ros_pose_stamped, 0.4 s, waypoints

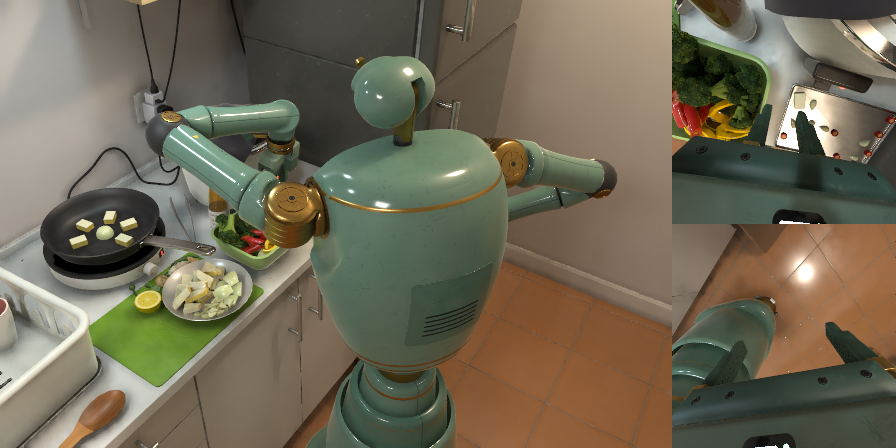R 182 -321 711, 0 0 -100, 0 -100 0, 110. L 431 147 984, 9 8 -99, 57 -82 -1, 34. Base. Camera -798 551 1869, 71 -33 -61, -41 -91 1
right_pose: {position: {x: 0.1821, y: -0.3208, z: 0.7107}, orientation: {x: 1.000, y: 0.000, z: 0.000, w: 0.000}}
right_gripper: {position: 0.1100}
left_pose: {position: {x: 0.4313, y: 0.1473, z: 0.9841}, orientation: {x: -0.953, y: -0.297, z: -0.054, w: 0.024}}
left_gripper: {position: 0.0336}
base: {forward: 0.0000, left: 0.0000, turn_left: 0.000}

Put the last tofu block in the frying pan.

right_pose: {position: {x: 0.1819, y: -0.3208, z: 0.7108}, orientation: {x: 1.000, y: 0.000, z: 0.000, w: 0.000}}
left_pose: {position: {x: 0.4466, y: 0.1117, z: 0.9225}, orientation: {x: -0.905, y: -0.420, z: -0.061, w: 0.030}}
base: {forward: 0.0000, left: 0.0001, turn_left: 0.000}
